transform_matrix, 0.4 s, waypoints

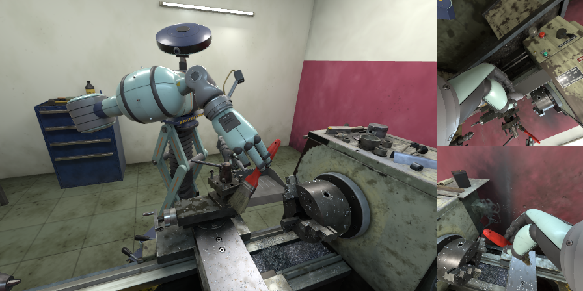R 600 -486 375, 38 38 -84, 65 -76 -5, 12, tips 15 29 124, 24 56 125, 7 56 125, -10 43 56. L 381 -17 108, 65 -65 40, -27 30 92, 19, tips 14 -30 124, 23 -64 125, 5 -65 125, -10 -43 55. Camera 686 -883 578, -40 83 -39, 90 44 3
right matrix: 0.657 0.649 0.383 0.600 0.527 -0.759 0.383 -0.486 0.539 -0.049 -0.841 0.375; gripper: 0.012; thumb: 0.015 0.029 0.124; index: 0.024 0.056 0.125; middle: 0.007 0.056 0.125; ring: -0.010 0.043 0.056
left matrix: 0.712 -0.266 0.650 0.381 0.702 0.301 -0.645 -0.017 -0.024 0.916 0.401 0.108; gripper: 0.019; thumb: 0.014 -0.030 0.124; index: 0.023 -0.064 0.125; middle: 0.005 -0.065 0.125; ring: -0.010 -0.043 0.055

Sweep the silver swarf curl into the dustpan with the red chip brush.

right matrix: 0.750 0.575 0.327 0.596 0.528 -0.818 0.228 -0.481 0.399 0.001 -0.917 0.399; gripper: 0.001; thumb: 0.019 0.048 0.118; index: 0.021 0.043 0.119; middle: 0.006 0.048 0.120; ring: -0.010 0.044 0.056
left matrix: 0.728 -0.400 0.556 0.355 0.685 0.417 -0.597 0.012 0.007 0.816 0.578 0.171; gripper: 0.004; thumb: 0.019 -0.065 0.107; index: 0.021 -0.048 0.120; middle: 0.006 -0.049 0.119; ring: -0.010 -0.043 0.056
